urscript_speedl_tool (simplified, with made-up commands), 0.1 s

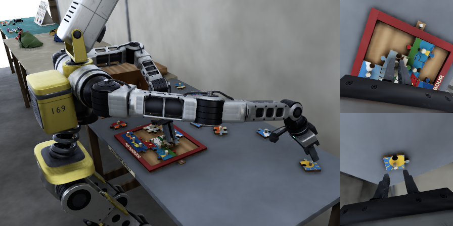R 458 631 922, 49 87 8, -17 0 99, 34. L -24 643 1088, 17 97 -19, -75 0 -67, 10. Base. Camera 1486, -2 44 90, 100 4 0

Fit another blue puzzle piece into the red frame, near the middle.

right: speedl(in_tool([0.033, -0.009, 0.074, 0.00, 0.00, 0.00]), a=5)
right: rq_move(176)
left: speedl(in_tool([0.000, 0.000, 0.000, 0.00, 0.00, 0.00]), a=5)
left: rq_move(255)
set_base([0.000, 0.000, 0.00])
